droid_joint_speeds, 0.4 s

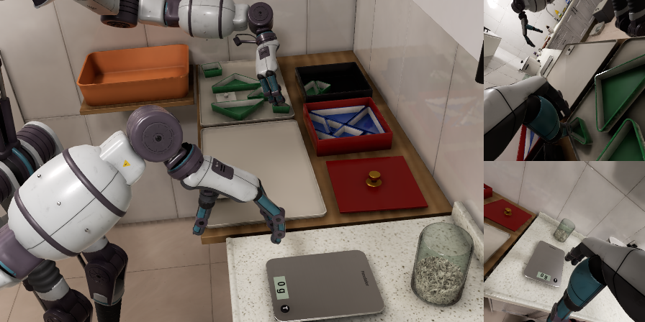R joints 34 35 -35 121 29 -85 31, 597 -122 204, 0 0 -100, 97 26 0, 119, tips 21 -14 152, 30 130 154, 6 130 154. L joints -15 52 22 88 101 -70 -108, 436 620 63, 37 0 -93, -24 97 -9, 15, tips 22 -40 153, 34 -75 154, 9 -75 154. Torso joints 569. Base. Camera 899 -774 864, -32 75 -58, 93 36 -6

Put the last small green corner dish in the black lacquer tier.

[0.00, 0.00, 0.00, 0.00, 0.00, 0.00, 0.00, 0.00, 0.000, 0.000, 0.000, 0.000, 0.000, 0.000, 0.000, 0.000, 0.000, 0.01, -0.01, -0.01, -0.02, 0.02, -0.04, -0.06, 0.87, 0.000, 0.000, 0.000, 0.000, 0.000, 0.000, 0.000, 0.000, 0.000, 0.000, 0.000, 0.000, 0.000]
